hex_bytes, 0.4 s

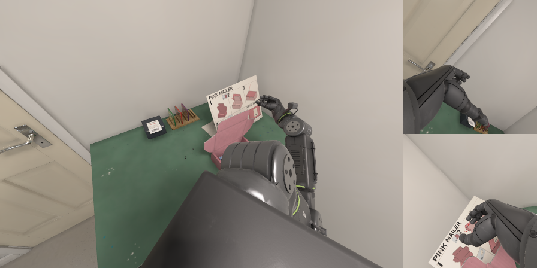R 261 340 517, -78 8 62, 62 2 78, 32, tips 13 18 104, 17 62 105, 3 62 105, -11 62 102, -23 63 92. L -488 233 148, 65 3 76, 76 5 -65, 81, tips 13 10 103, 18 -89 104, 3 -89 105, -11 -90 102, -24 -88 86. Base. Head -58 47. Camera 650, 0 74 68, 100 0 0

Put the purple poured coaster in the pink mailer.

A07729B2557082961F9C0800800800800800800800800800800800800800800800800800800800800800000800800800800800800800800800800800800800800800800800800800800
